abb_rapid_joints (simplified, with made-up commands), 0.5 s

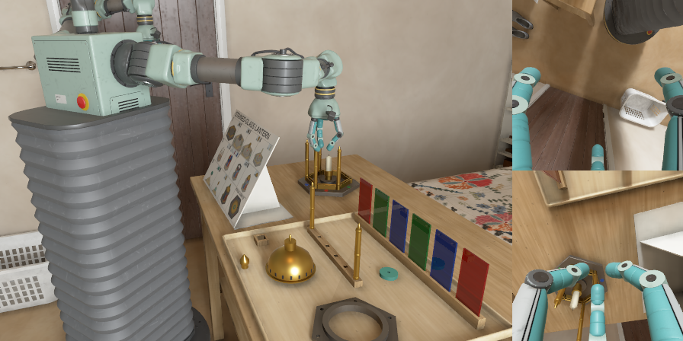R joints 65 83 -68 94 -125 105 58, 391 -554 989, 0 2 -100, -15 99 2, 24, tips 0 -20 146, 17 10 146, -18 10 147. L joints 117 43 -91 114 -106 120 -136, 409 188 1205, 0 0 -100, -98 -22 0, 142, tips 0 82 147, 71 -41 147, -71 -41 147. Torso joints 437. Base. Camera -714 -1067 1371, 77 53 -35, 56 -83 -4
T_ROB_R: MoveAbsJ [65.3,83.5,-68.5,94.0,-124.7,104.6,58.4], v10, fine, tool0;
T_ROB_R: g_MoveTo 24.5;
T_ROB_R: Set_thumb [0.0,-20.3,146.2];
T_ROB_R: Set_index [17.4,10.0,146.4];
T_ROB_R: Set_middle [-17.6,10.2,146.5];
T_ROB_L: MoveAbsJ [117.2,42.9,-91.2,113.9,-105.9,120.5,-136.2], v10, fine, tool0;
T_ROB_L: g_MoveTo 142.1;
T_ROB_L: Set_thumb [0.0,82.0,146.6];
T_ROB_L: Set_index [71.1,-41.0,146.5];
T_ROB_L: Set_middle [-71.1,-41.0,146.5];
Set_torso [436.8];
Set_base [0.0,0.0,0.0];

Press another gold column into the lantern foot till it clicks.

T_ROB_R: MoveAbsJ [59.3,100.5,-73.7,95.1,-111.7,90.1,49.4], v300, fine, tool0;
T_ROB_R: g_MoveTo 24.3;
T_ROB_R: Set_thumb [0.0,-20.2,146.1];
T_ROB_R: Set_index [17.4,10.1,146.3];
T_ROB_R: Set_middle [-17.8,10.4,146.5];
T_ROB_L: MoveAbsJ [117.2,42.9,-91.3,113.8,-105.9,120.5,-136.3], v10, fine, tool0;
Set_base [0.2,0.1,0.0];
